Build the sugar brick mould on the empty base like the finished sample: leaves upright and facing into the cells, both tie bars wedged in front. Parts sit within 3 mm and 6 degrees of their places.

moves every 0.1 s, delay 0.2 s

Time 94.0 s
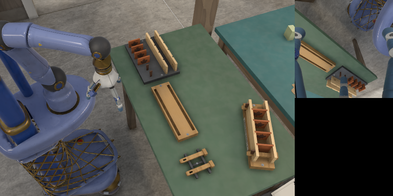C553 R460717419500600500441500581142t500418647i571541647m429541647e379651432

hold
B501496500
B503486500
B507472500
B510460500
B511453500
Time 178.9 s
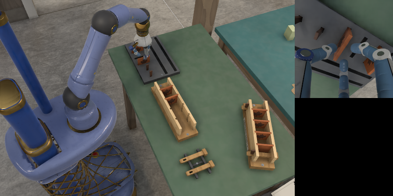C553 R491767524500600500464500593031t500477647i520512647m480512646e459663460

hold
hold
Rt500503500i497499500m502499500
Rt500509500i493496500m507496500
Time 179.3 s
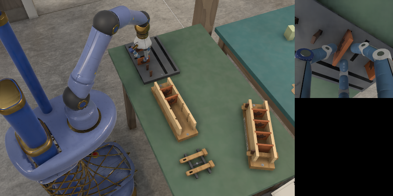C553 R491770523500600500464500593031t500477647i520512647m480512646e460664461

Rt500512500i489494500m510494500
Rt500506500m510494500
Rt500506500i495497500m505497500
Rt500503499i498498499m501499499
Rt500512494i490493493m509494493
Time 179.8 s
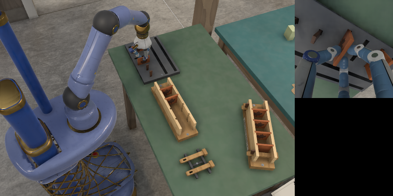C553 R491770523500600500464500593013t500486647i512508647m487508647e460664461

Rt500518490i481487486m518488487
Rt500517490i483487487m517488488
Rt500517491i489488491m511489492
Rt500516491i490488492m509489493
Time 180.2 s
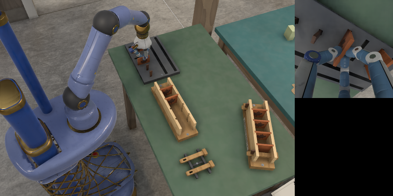C553 R491770523500600500464500593005t500488647i506507645m493507644e460664461

hold
Ri491487492m509488493
R500498500
R500490500m508488493
R501481499
R505471490i492487493m507488494
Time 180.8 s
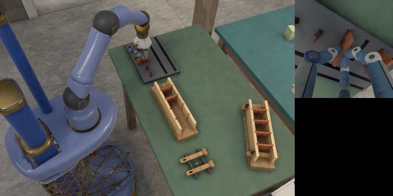C553 R491769523500600500464500593004t500488647i506506644m494506644e460664461

R510465479
R517468464
R521476453i493487493m506488494
R525484447i494488494m505488495
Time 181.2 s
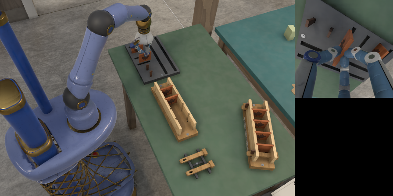C553 R494756518500600501464499593004t500487647i506505645m494506644e456659456

R525489446i495488494m504489495
R526492445
R526492445t500515492i488491491m511492492
R526492445
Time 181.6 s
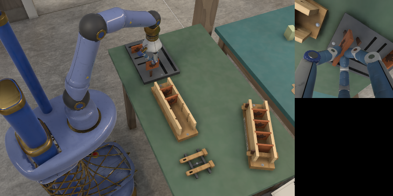C553 R504750495500600501464499593004t500487647i506505645m493505644e452654444

R525493445
R525493445
R525492446499500500500
R526492446
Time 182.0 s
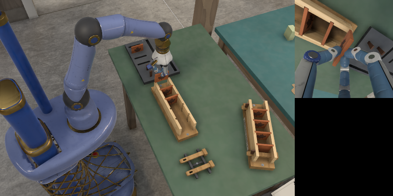C553 R515747472500600501464499593004t500487647i505506644m494506644e449652436

R526493446
R523497450
R520501457
R514507471
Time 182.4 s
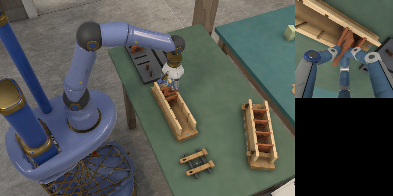C553 R526744449499600501464499593004t500487647i505506644m494506644e451652431

R507511484
R502508494
hold
R500500500
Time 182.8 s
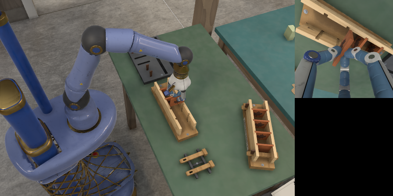C553 R530747438499600500464499593004t500487647i505506644m494506644e456654428

hold
hold
R500501501498500499500
R500503501495499498500
R500504502495499497500
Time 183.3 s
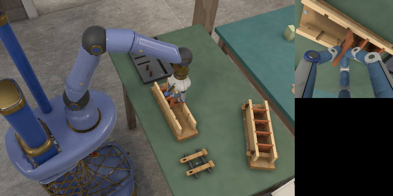C553 R531747438500600500464500593004t500487647i505506644m494506644e456654428

R500504501497500498500
R500504500
R500503500
R500502500
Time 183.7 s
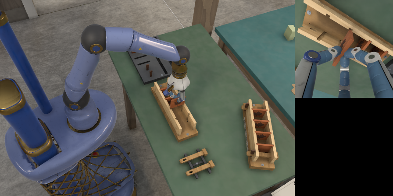C553 R531749438503600494463506593004t500487647i505506644m494506644e455654429

R500502500
R500503500
R500503500
R500502500
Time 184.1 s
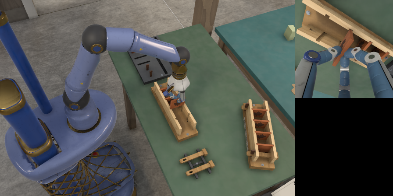C553 R531750438503600494463506593004t500487647i505506644m494506644e456654429

R500501500
hold
hold
R500504500
R500508500
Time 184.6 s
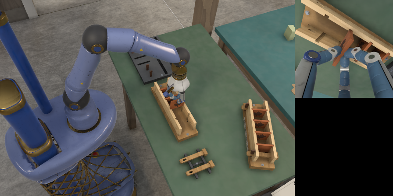C553 R531751438503600494463506593004t500487647i505506644m494506644e456654429

R500513500
R500516500
R500518500
R500518500
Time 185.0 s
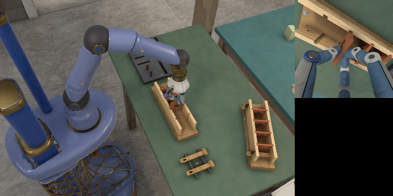C553 R531755438503600494463506593004t500487647i505506644m494506644e458655429

R500516500
R500513500
R500509500
R500505500
